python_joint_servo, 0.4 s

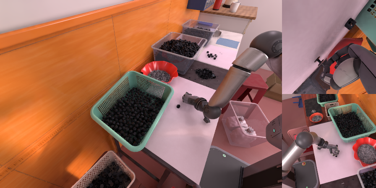R joints 130 -12 36 114 74 81 -109, 464 -77 27, 19 -92 -35, 95 26 -17, 0, tips 15 33 90, 16 42 91, 6 37 53, -8 36 47. Torso joints 562. Camera 410 498 556, 40 -58 -71, -82 -57 0
arm.servo_j([2.267, -0.203, 0.626, 1.993, 1.293, 1.421, -1.898])
arm.gripper.move(0.000)
arm.move_thumb(0.015, 0.033, 0.090)
arm.move_index(0.016, 0.042, 0.091)
arm.move_middle(0.006, 0.037, 0.053)
arm.move_ring(-0.008, 0.036, 0.047)
torso.move(0.562)

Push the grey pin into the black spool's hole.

arm.servo_j([2.229, -0.182, 0.639, 1.988, 1.265, 1.458, -1.895])
arm.move_thumb(0.016, 0.038, 0.087)
arm.move_index(0.017, 0.037, 0.088)
